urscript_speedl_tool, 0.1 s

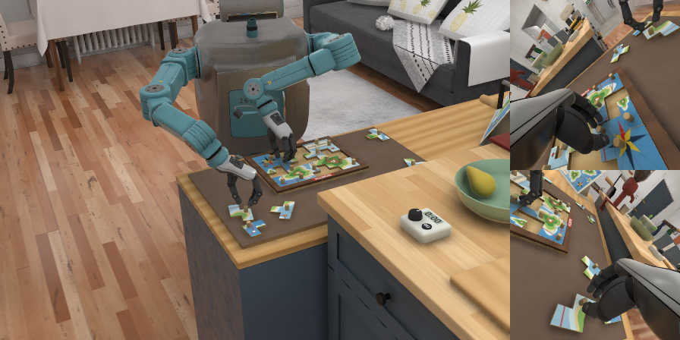R -83 909 1513, 0 100 0, 99 0 -15, 18, tips 15 30 125, 23 63 125, 6 63 125. L 30 919 1779, 6 100 3, -67 2 74, 23, tips 16 -26 124, 24 -65 125, 6 -63 125. Base. Camera 968, -3 48 88, 100 6 0

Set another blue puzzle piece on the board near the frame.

speedl(in_tool([0.000, 0.000, 0.000, 0.00, 0.00, 0.00]), a=5) # right
rq_move(208) # right
set_thumb([0.000, 0.000, 0.000]) # right
set_index([0.000, 0.000, 0.000]) # right
set_middle([0.000, 0.000, 0.000]) # right
speedl(in_tool([-0.010, -0.007, -0.069, 0.00, 0.00, 0.00]), a=5) # left
rq_move(203) # left
set_thumb([-0.009, -0.012, 0.001]) # left
set_index([0.010, 0.003, -0.002]) # left
set_middle([0.000, 0.000, 0.000]) # left
set_base([0.000, 0.000, 0.00])
